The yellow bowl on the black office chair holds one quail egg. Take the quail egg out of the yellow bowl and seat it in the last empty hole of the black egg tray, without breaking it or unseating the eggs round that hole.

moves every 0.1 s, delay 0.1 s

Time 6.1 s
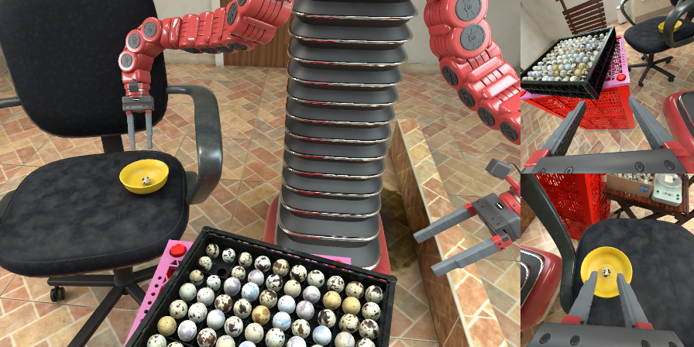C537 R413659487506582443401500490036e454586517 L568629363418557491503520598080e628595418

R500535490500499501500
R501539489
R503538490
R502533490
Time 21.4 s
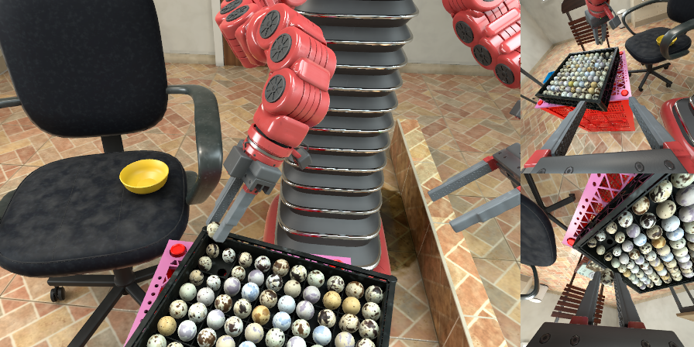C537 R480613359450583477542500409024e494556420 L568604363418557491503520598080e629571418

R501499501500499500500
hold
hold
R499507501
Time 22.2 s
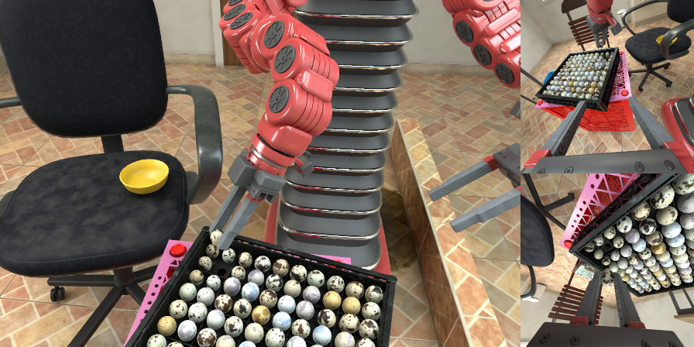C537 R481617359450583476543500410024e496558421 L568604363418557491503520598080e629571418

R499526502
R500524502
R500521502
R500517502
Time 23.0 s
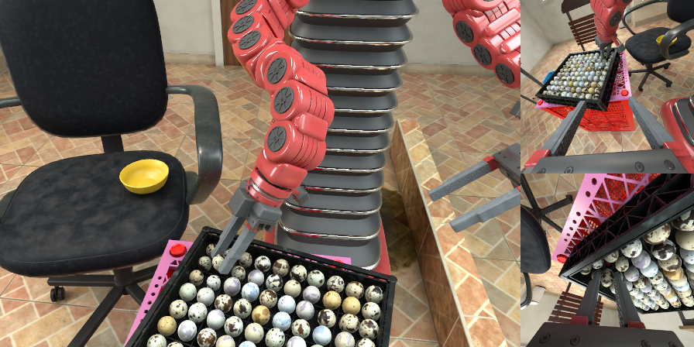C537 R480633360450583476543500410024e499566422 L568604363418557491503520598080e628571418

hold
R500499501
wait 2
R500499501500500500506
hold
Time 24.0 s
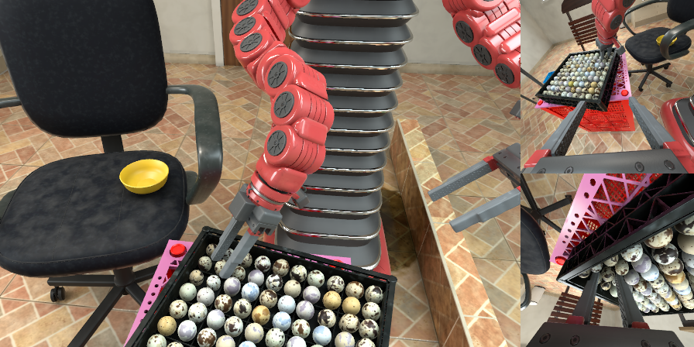C537 R480634359450583476543500410030e499567422 L568604363418557491503520598080e628571418

R500487501
R499482500
R499476500
R500471501
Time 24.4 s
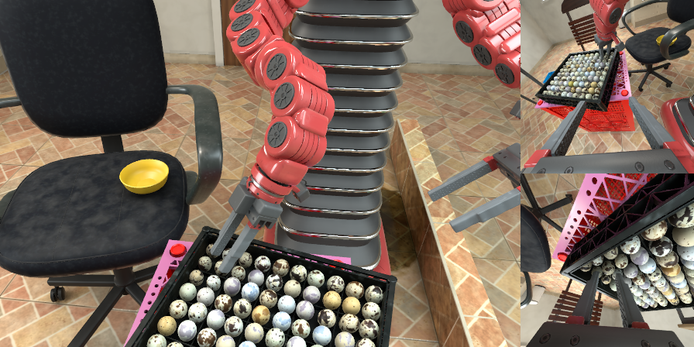C537 R480629359450583476543500410030e498565422 L568604363418557491503520598080e628571418

R500465503500500500532
R501461506
R502463513
R505470524e487489511
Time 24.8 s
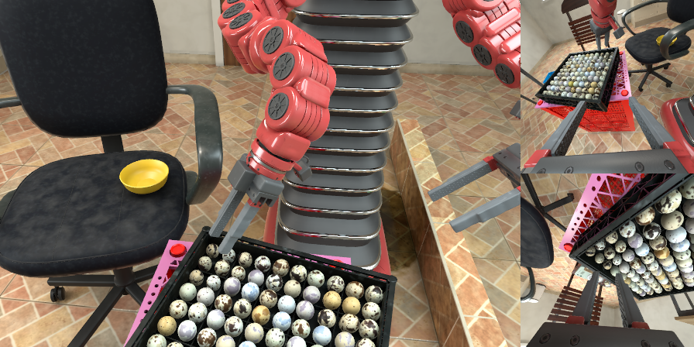C537 R481618360450583476543500410030e495558422 L568604363418557491503520598080e628571418

R506480531
R507489534500501500500
R506493532e490495516
R506495527e491490511
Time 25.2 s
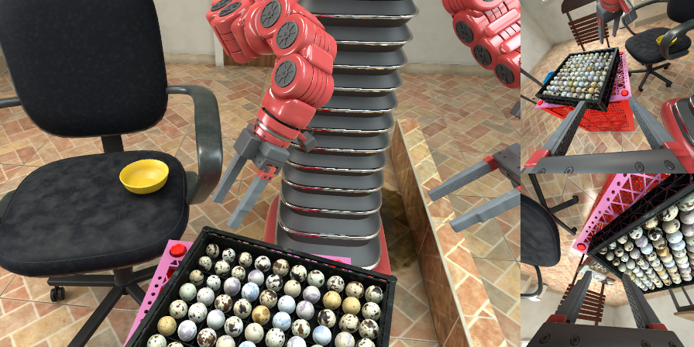C537 R483611370450583475543500410062e490555427 L568604363418557491503520598080e629571418

R504497520e493488506
R502499512
hold
hold
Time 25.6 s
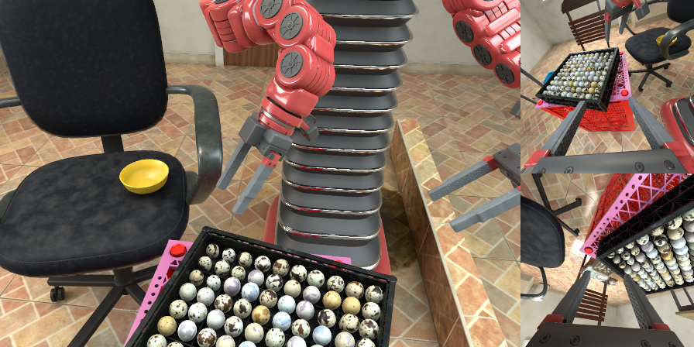C537 R484610376449583475543499410062e487552430 L568604363418557491503520598080e628571418

hold
hold
hold
hold
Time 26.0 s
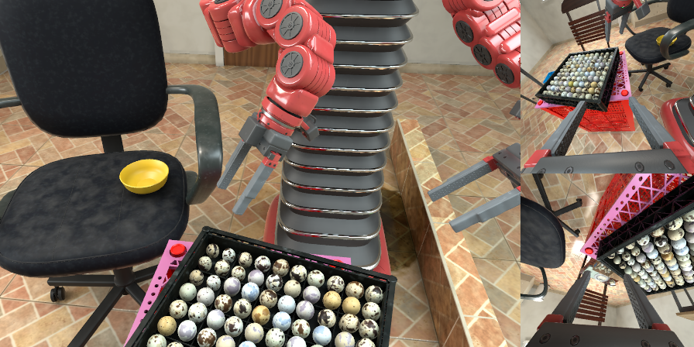C537 R484610376449583476543500410062e487552430 L568604363418557491503520598080e628571418

hold
hold
hold
hold
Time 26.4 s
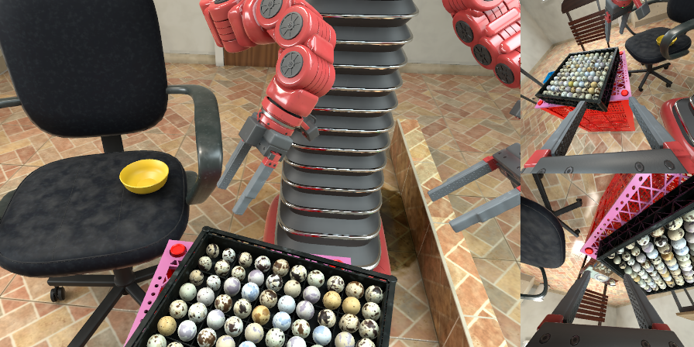C537 R484610376449583476543500410062e487552430 L568604363418557491503520598080e628571418

done
